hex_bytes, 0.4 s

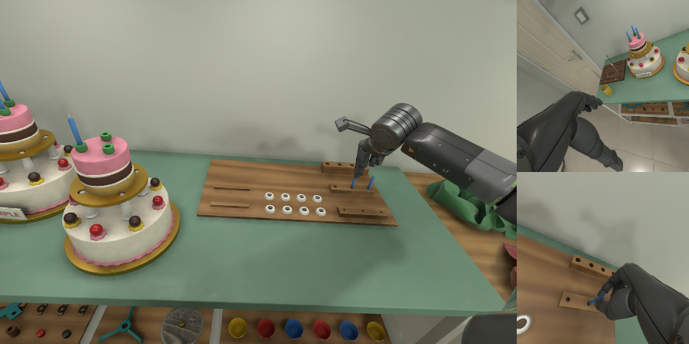R 312 398 568, 0 100 1, 30 -1 95, 0, tips 15 38 124, 16 57 125, 7 44 69, -9 40 61, -21 39 55. L -532 119 25, 0 100 0, 57 0 -82, 96, tips 15 12 123, 21 -106 124, 4 -106 125, -13 -107 122, -28 -104 102. Base. Head -35 30. Camera 476, 5 59 80, 100 -8 0

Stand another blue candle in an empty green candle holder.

B855D55A38118086B6FFF8008008008008008008018027D77F480C7DE7FA8127E3800800800800800800000800800800800800800800800800800800800800800800800800800800800
